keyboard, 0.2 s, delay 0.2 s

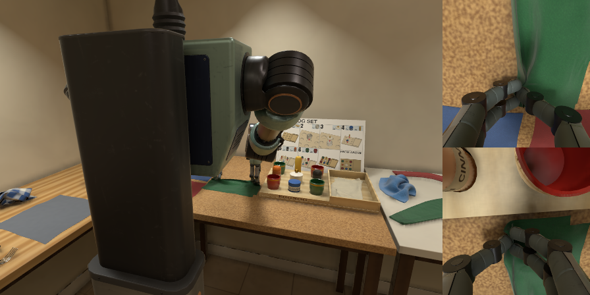R 148 480 1094, -1 100 0, -36 -1 -93, 0, tips 0 -14 144, 12 0 145, -12 -2 145. L -33 480 1165, 1 100 -1, -36 0 -93, 0, tips 0 9 146, 12 -1 147, -12 -2 146. Base. Camera 510, -1 28 96, 100 2 0

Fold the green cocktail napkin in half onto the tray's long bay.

R> d1 w3 z26 thumb 0 -8 2 index 0 13 1 middle 0 15 1
